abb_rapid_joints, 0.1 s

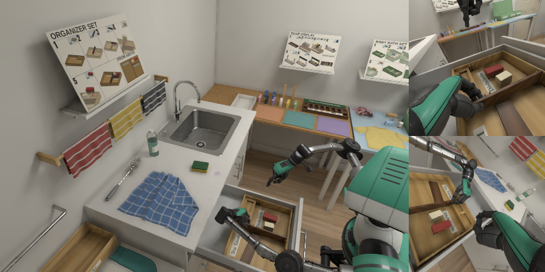R joints 117 80 -86 128 -89 67 -160, 465 -212 207, 0 1 -100, 86 51 0, 0, tips 33 78 94, 29 110 122, 5 40 64, -10 37 59, -22 38 54. L joints 82 3 -47 35 91 -98 -58, 567 -3 52, -42 -4 -91, 5 100 -7, 4, tips 16 -38 125, 24 -57 125, 6 -55 126, -10 -43 56, -22 -42 51. Torso joints 165. Base. Camera 486 764 1164, 31 -74 -59, -92 -40 1
T_ROB_R: MoveAbsJ [116.7,79.9,-86.1,127.9,-89.3,66.7,-159.6], vmax, fine, tool0;
T_ROB_R: g_MoveTo 0.0;
T_ROB_R: Set_thumb [32.7,77.8,94.3];
T_ROB_R: Set_index [28.9,109.6,121.5];
T_ROB_R: Set_middle [5.5,40.2,63.7];
T_ROB_R: Set_ring [-9.7,37.4,58.6];
T_ROB_R: Set_little [-22.1,37.8,54.5];
T_ROB_L: MoveAbsJ [81.9,2.6,-47.0,34.6,90.8,-97.8,-58.2], vmax, fine, tool0;
T_ROB_L: g_MoveTo 3.5;
T_ROB_L: Set_thumb [15.9,-37.7,124.9];
T_ROB_L: Set_index [24.2,-56.8,125.5];
T_ROB_L: Set_middle [5.6,-55.5,125.6];
T_ROB_L: Set_ring [-10.3,-43.0,56.0];
T_ROB_L: Set_little [-22.0,-41.8,51.0];
Set_torso [165.1];
Set_base [0.0,0.0,0.0];

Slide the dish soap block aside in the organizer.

T_ROB_R: Set_thumb [32.7,77.8,94.2];
T_ROB_R: Set_index [28.9,109.5,121.6];
T_ROB_R: Set_middle [5.4,39.8,63.6];
T_ROB_R: Set_ring [-9.8,37.4,59.1];
T_ROB_R: Set_little [-22.0,37.3,55.1];
T_ROB_L: MoveAbsJ [81.8,2.7,-46.9,34.7,90.8,-97.9,-58.1], vmax, fine, tool0;
T_ROB_L: g_MoveTo 5.3;
T_ROB_L: Set_thumb [16.0,-37.4,124.8];
T_ROB_L: Set_index [24.2,-58.9,125.5];
T_ROB_L: Set_middle [5.6,-56.3,125.5];
T_ROB_L: Set_ring [-10.6,-42.5,55.7];
T_ROB_L: Set_little [-21.6,-41.8,50.9];
Set_base [0.0,0.1,0.0];
